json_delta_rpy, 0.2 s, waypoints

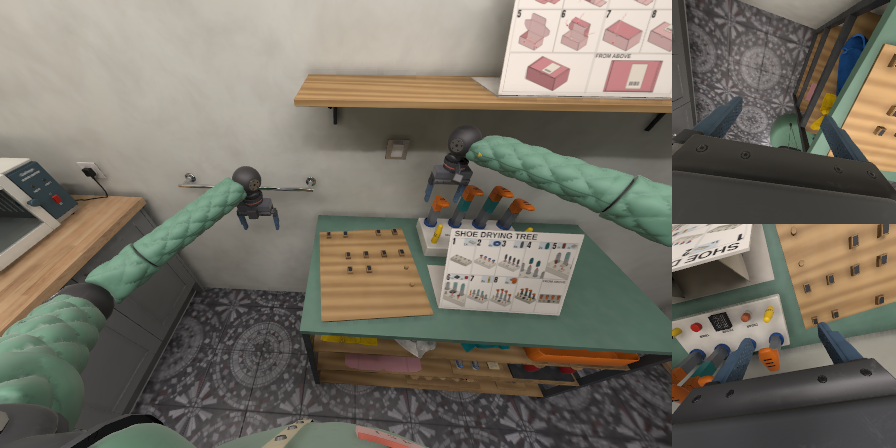R 818 -325 1127, 0 0 -100, -1 100 0, 90. L 759 329 1006, 0 0 -100, 6 -100 0, 110. Base. Camera 148 5 1635, 71 5 -70, 6 -100 0

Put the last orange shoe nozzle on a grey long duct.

{"done": true}
